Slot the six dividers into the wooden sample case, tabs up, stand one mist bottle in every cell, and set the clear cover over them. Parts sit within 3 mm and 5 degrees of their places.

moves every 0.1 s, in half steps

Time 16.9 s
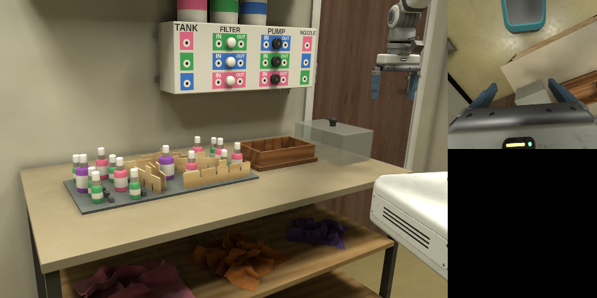C515 R622532533500600500402500480110e629424454

hold
B500500502
B500500506
B500500512
B500500522
B500500531
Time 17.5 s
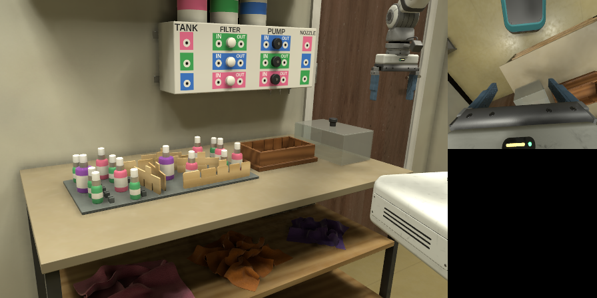C515 R621532532499600500402500479110e629424454

R498500500 B500501539
B501501547
R498500500 B501501555
B501502563
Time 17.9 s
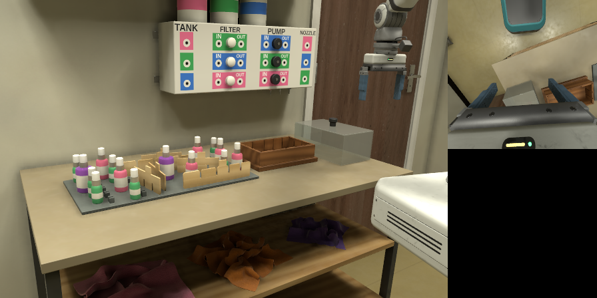C515 R610532531499600500404500470110e625424453

B500502570
R500500498 B500503579
B500504585
B500504591
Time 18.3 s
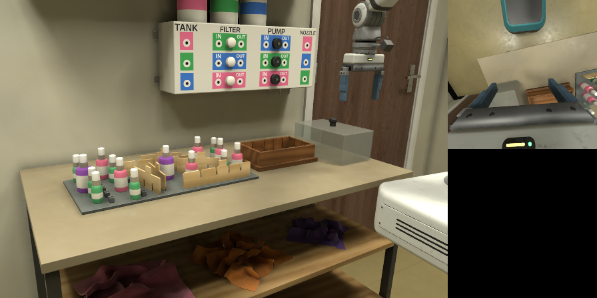C515 R593532526499600500410500457110e619424452

B500505596
R500498500 B501507602
B501507606
R498500500500498500500 B500508610
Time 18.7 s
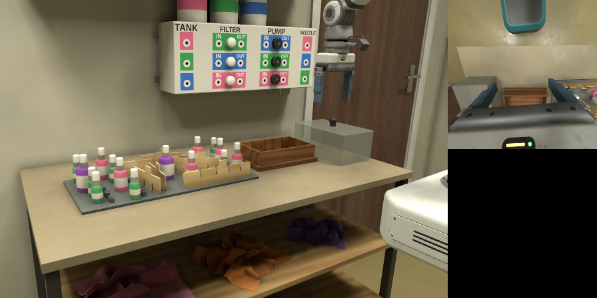C515 R570532516500600500421500439110e612424448

B501510612
B501512612
B499512614
R506498500 B499514617
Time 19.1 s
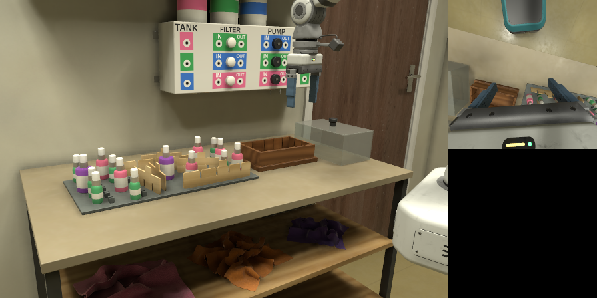C515 R547532498500600500439500421110e604424443

B502518615
B501517615
R506498502 B502517622
B508523610
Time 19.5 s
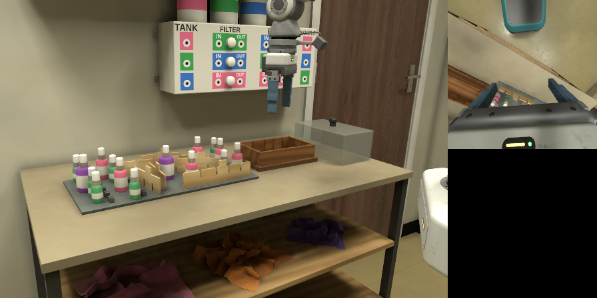C515 R528531470499600499464499407110e597424432

B507520596
R505500508 B503515590
B504520590
B502522589
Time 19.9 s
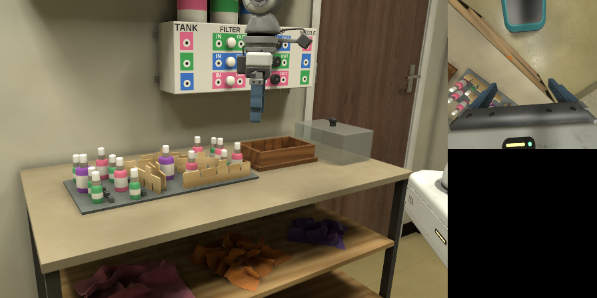C515 R513532441499600500488499401110e590424422

B499519597
B503524595
B504527580
R493506492 B500521569
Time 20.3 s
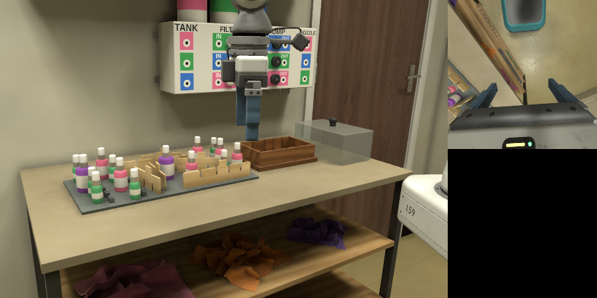C515 R507533409500600500513500401110e587424412

B499523572
B500527569
B497525571
B498526571
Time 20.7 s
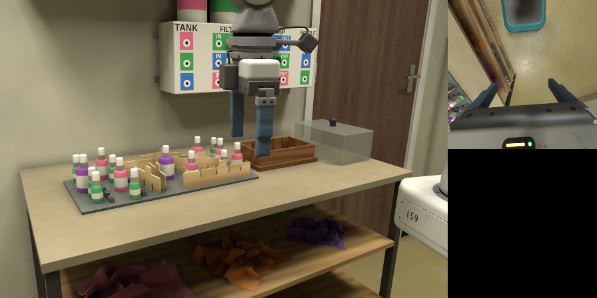C515 R510533389500600500531500405110e587424405

B501531555
B499529545
R501500508500502500500 B497528540
B497531534
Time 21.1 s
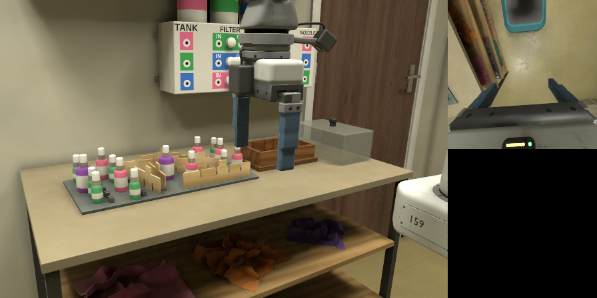C515 R512532374500600499543500410110e587424399

B496531532
B495531530
B496532524
B496533518
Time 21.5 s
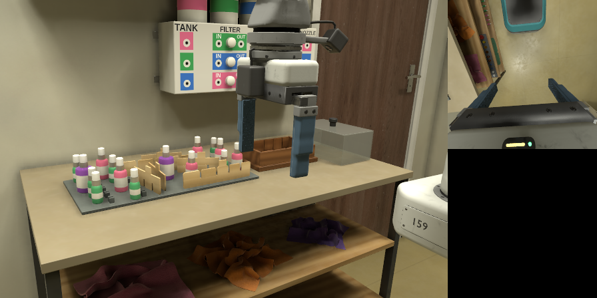C515 R515532367500600500548500412110e588424396

B498533512
B504533508
R500498500 B515534503
B526533492
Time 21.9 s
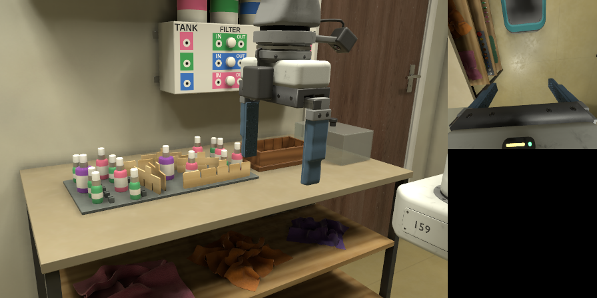C515 R515532359500600500552500415110e586424393

B535531484
R496502502 B541530482
B545529482
B545529482
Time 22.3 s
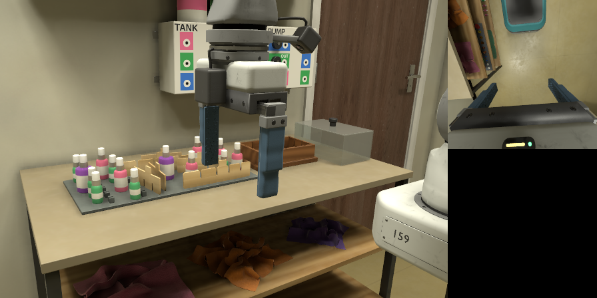C515 R501532350500600500553500415110e572424384

B543528482
B538528481
B530528481
B520528481
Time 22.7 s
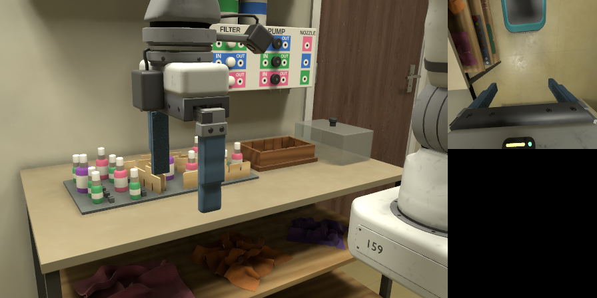C515 R487533342500600500553500415110e559424376

B510528480
B504528477
B502527474
B503527471
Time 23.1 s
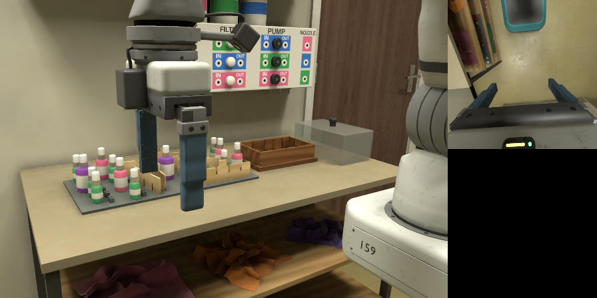C515 R484532343500600500551500414110e557424375

B504527463
B505526452
R500500502 B506526442
B507525430
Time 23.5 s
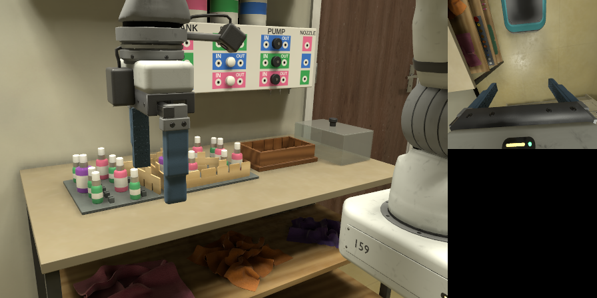C515 R480532349500600500546500411110e554424376

R498500502 B508524419
B509524407
B510523398
R500500502500502500500 B510521388
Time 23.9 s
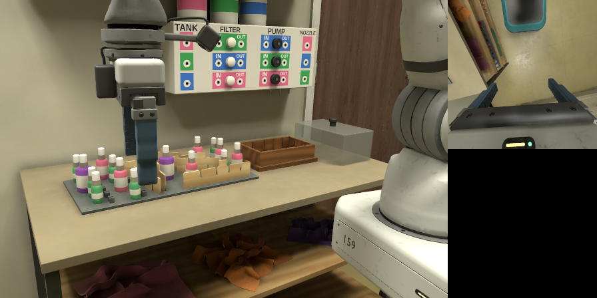C515 R472532362500600500534500406110e549424380

B511520379
B511519372
B512516367
B512514360
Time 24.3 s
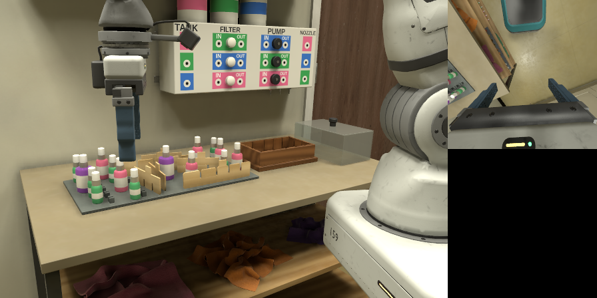C515 R464532384500600500515500401110e543424387

R500500502 B512513354
B512510352
B513506353
B513505351
